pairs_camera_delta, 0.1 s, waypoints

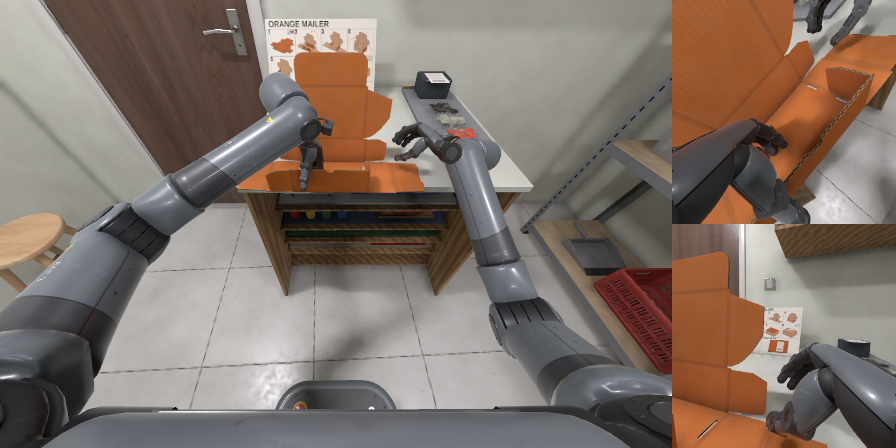R 185 -223 680, -65 17 74, 5 -96 27, 41, tips 17 18 124, 26 74 125, 6 76 124, -15 76 121. L -68 -125 624, -6 83 55, -24 52 -82, 83, tips 17 4 124, 28 -96 125, 6 -96 125, -17 -96 121. Base. Head 0 50. Camera 1228, 0 -65 -76

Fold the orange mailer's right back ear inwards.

R: position x=-20 y=-32 z=+40 rotation rx=+0.7 ry=+0.7 rz=+2.0 grip=-1 thumb thumb_x=+0 thumb_y=+0 thumb_z=+0 index index_x=+0 index_y=+1 index_z=+0 middle middle_x=+0 middle_y=-2 middle_z=+0 ring ring_x=+0 ring_y=+0 ring_z=+0 | L: position x=-2 y=+10 z=+12 rotation rx=-2.6 ry=-0.4 rz=+0.1 grip=+9 thumb thumb_x=+0 thumb_y=-1 thumb_z=-1 index index_x=+0 index_y=-1 index_z=+0 middle middle_x=+0 middle_y=-19 middle_z=-1 ring ring_x=+0 ring_y=+0 ring_z=+0 | base forward=+0 left=+0 turn_left=+0.0 | head pan=-1.1 tilt=+0.2
